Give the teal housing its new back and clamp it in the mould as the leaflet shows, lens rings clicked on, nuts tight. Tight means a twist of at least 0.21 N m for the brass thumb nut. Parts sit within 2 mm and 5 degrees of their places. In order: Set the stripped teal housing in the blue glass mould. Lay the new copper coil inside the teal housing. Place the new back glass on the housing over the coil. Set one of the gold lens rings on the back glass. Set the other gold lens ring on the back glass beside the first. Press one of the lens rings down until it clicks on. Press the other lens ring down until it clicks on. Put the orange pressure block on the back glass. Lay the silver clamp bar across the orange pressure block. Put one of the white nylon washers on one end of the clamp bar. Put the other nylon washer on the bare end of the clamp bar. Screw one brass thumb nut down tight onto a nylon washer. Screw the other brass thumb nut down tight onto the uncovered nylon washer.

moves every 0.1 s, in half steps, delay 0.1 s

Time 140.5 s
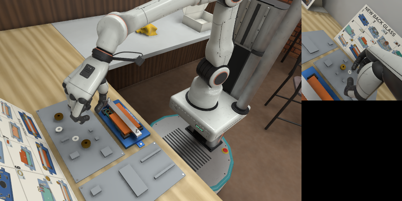C542 R464627370498600498446497416015t524540654i525590656m509562605r486557593l469555585e569535443

R480510490497492501500i500499500m500500499r500501500l501500500
R482510491499492502500i499502501m500500502r500500502l500500501
R482512491499494502500r500500501
R484512492497494501500i500501500
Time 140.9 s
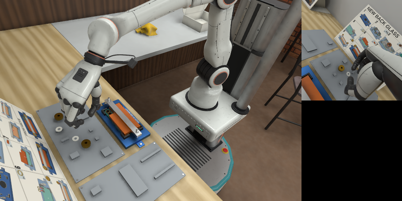C542 R459630367498600497451496413012t524543654i525590657m509562605r486557593l470556584e563536440

R483516493498494499500
R485516494499494502500
R486518492499494502500
R488518493497494501500
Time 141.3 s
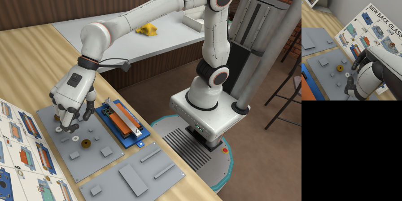C542 R456633365498600496455496411012t524543654i525591656m509562605r486557594l470556584e558538438

R488518493498494499500
R490518494
R488518493499496502500
R488520493499494502500
